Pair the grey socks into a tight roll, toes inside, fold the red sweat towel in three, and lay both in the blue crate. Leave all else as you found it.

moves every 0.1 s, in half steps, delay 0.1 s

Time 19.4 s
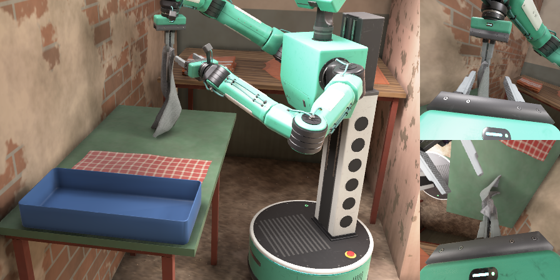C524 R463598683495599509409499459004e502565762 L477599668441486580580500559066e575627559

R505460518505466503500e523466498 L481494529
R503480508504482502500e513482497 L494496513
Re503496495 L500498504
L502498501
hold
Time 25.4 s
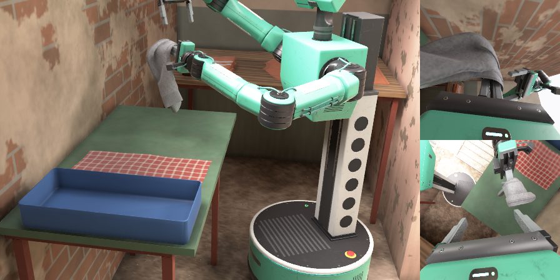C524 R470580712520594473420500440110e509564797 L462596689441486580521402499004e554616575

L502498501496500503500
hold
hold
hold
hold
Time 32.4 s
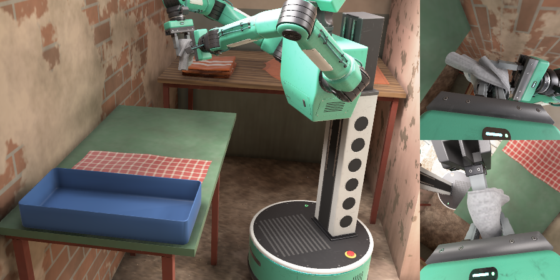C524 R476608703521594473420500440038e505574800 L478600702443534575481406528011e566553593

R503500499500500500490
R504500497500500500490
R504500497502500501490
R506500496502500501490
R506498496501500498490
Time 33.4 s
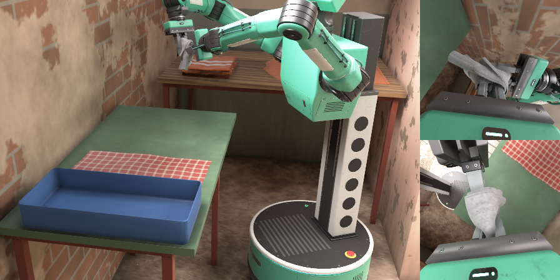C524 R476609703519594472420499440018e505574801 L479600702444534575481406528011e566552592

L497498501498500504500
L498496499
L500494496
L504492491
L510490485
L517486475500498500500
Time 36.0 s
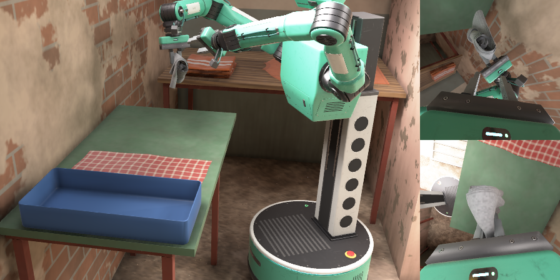C524 R470621690511598482406504467015e502571786 L486591677434529569437429469046e587552576

R473572442515542505500e487506409 L478506458565454450500
R476576446513534504500 L480512454565456450500
R479578452512530504500 L482514451564456451500e486574464
R479580456511528505500 L486518451566454452500e491570469
R476576463509526504500 L489520450568454453500e493564474
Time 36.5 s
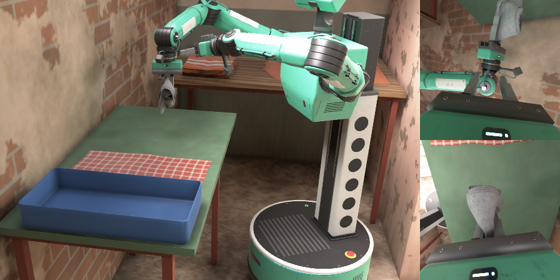C524 R462643674502600495400502504015e498573764 L479595663420528554445502417046e583573564

R470572474507520504500 L492524449570454454500e495560478
R464568487504512502500 L494528445567452455500e501550480
R458564499502506505500 L500532446567450455500e504546482
R452558507502502510500 L503534448568450458500e505542485
R448548510502502519500 L506536447567450460500e507538486
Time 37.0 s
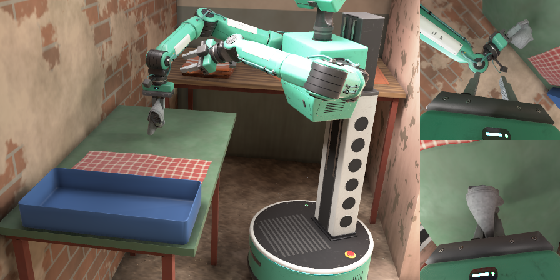C524 R452662669498600501401498516015e495583751 L477602649414537537497567426046e583587558

R445544511504502529500 L510540445567448460500e508534488
R446538509505502536500 L513542446566446461500e510530489
R449534508504500538500 L520542447565444463500e512528490
R453526510505500540500e499510488 L522546446565442463500e514526489
R457520510505500540500e497518492 L527546446565440463500e517524488
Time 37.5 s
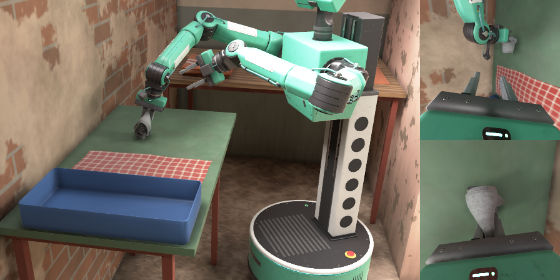C524 R440672671476597504404475515015e495586747 L480612636416549523545587479046e587595554

R462516508505500538500e495522493 L532548449562438464500e521524490
R465512507505502536500e495524491 L536548451560436465500e519520489
R473508505504502529500e495522493 L541550453557434466500e521518493
R484506505501500521500e496520496 L541546458551438469500
R494502504 L526528475529462481500
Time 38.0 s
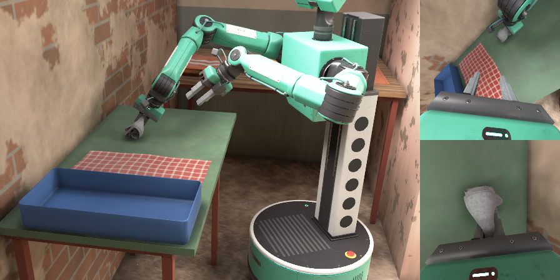C524 R430677673446584509417445513015e494590746 L489627620428569509559554560046e593601551

R498500504500500504500 L510506494510484494500
hold
L500496504500500500500
hold
hold
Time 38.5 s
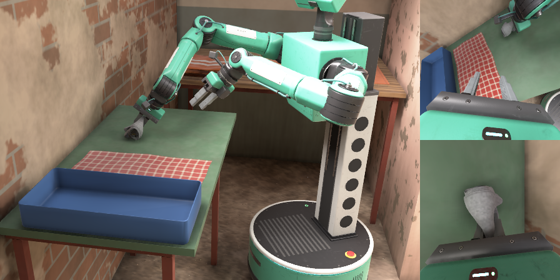C524 R429677673443582509419443513015e494590746 L491629618431572507554545571046e594602550

hold
L501498503
L500498504
hold
L500498504
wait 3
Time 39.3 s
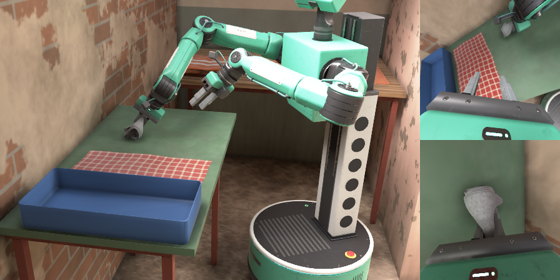C524 R429677673443582509419443513015e494590746 L490629618431572507554545571046e594602550

R501496503 L523518485520472487500
R501494503500502500519 L546538467539442475500
R503488504 L560548456549426469500
R506486501500500500531 L563546458546424469500e528508494
R508486502 L566544461542422469500
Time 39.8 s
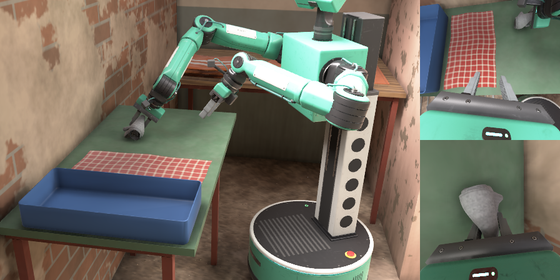C524 R429676673444582509419443513044e494590746 L499637611443582503525515596046e598605548

R509488504 L571540464538420468500
R510488512 L575540466534418468500
R513486520 L577536467529418468500
R519480534 L582532469526416466500e529506495
R529472546 L586528471523414467500e533500496
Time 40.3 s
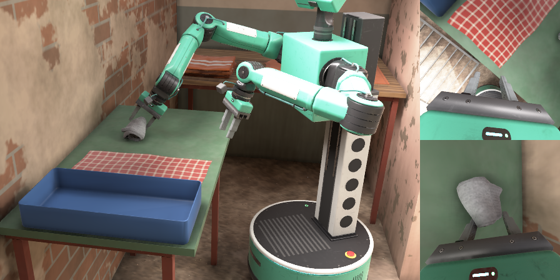C524 R432673675444582509419443513058e494587749 L518648601469595498454487588046e607607546

R540466546499500497503 L588522472516414468500
R549460540499500493500 L586520476512418468500
R565452526499500484495 L568514480509436473500
R581448511498500477490 L546508487505456480500
R592444499495500473500 L524502496503478490500
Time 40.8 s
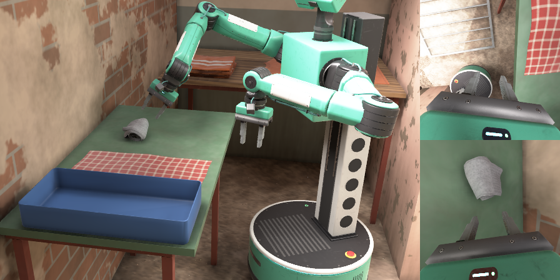C524 R445663684450586508415449513051e496578761 L538654593497600499407497538046e617608545

R597448493495500473500e512470517 L509500500499492497500
R605464478496500476500e511474496
R610480463497500479500 L501498503
R616494450498500481500 L501498503500500500500
R616500446499500484497
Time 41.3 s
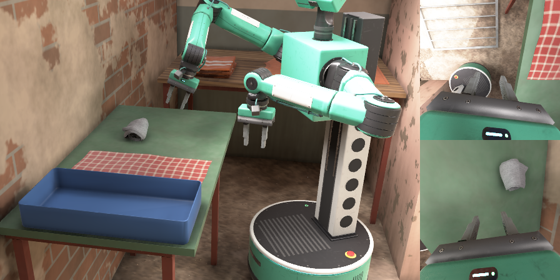C524 R471653678468595505407468515051e499570764 L540654593499600499405500532046e618608545

R619504445498500486500
R619504445498498486500 L501498503
R617504444498498486500e511498436
R616504446498500486500e513500433
R619504445498500486500e514502431
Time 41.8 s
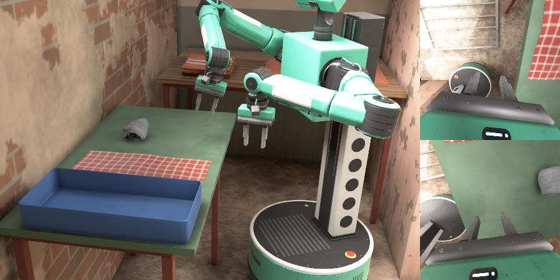C524 R501654662480598503403480515048e501569750 L539654593500600499405500531046e618608545

R619502445496500485500e516506432
R617504444496498485500
R613504447498498486497
R613502447498500486497
R610502450498500486500
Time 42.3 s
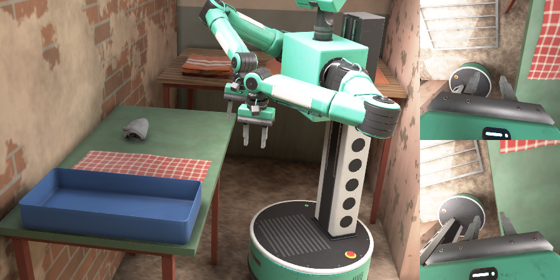C524 R531655647493600501401492515045e505570732 L539654593500600499405500531046e618608545

R586502462499500488500
R557500475497500492500
R528500489
hold
hold
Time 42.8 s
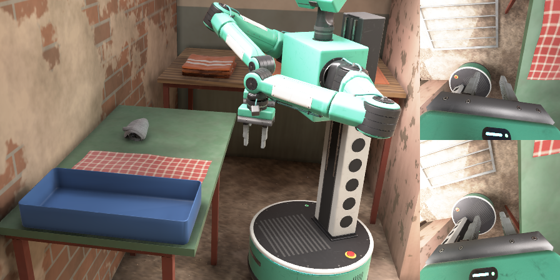C524 R547656638500600500401500515045e510573720 L539654593500600500405500531046e618608545

hold
hold
hold
R500498504
R499498506
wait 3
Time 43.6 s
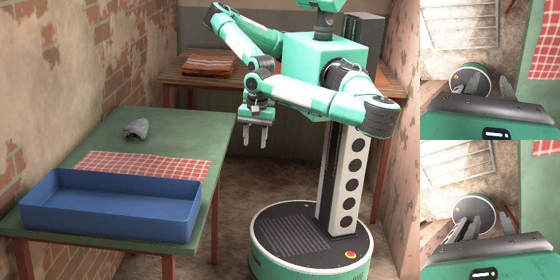C524 R546656639500600500401500515045e509573720 L539654593500600500405500531046e618608545

B503501500
B511504500
B523509499
B536514498
B546517497
B553519498
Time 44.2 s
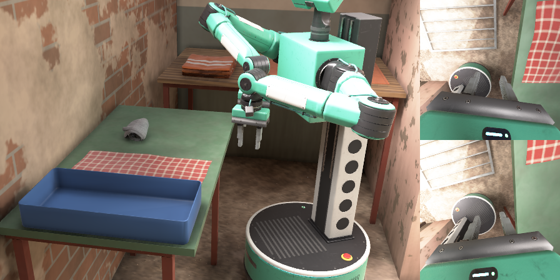C524 R539655634500600500401500515045e502573715 L532654588499600499405499532046e610608539

B557521498
B558522497
B555521497
B550519497
B543516498
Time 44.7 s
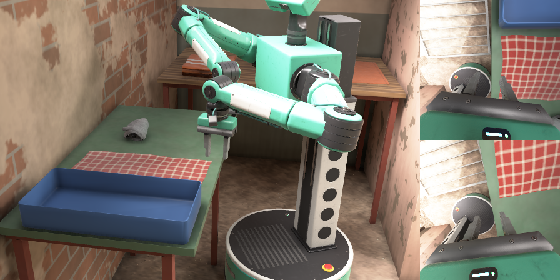C524 R513656615500600500401500516045e478573697 L506654570500600500405500533046e584608521

B533512498
B520507499
hold
R504496504
hold
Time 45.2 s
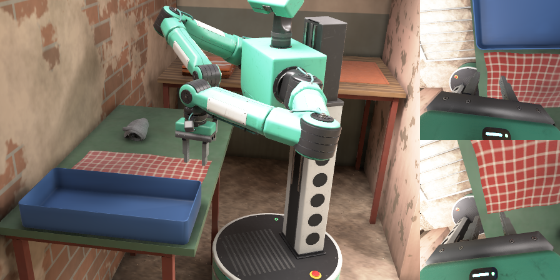C524 R500656607500600500401500517045e465572689 L493654561500600500406500533046e571608511

hold
hold
hold
hold
hold
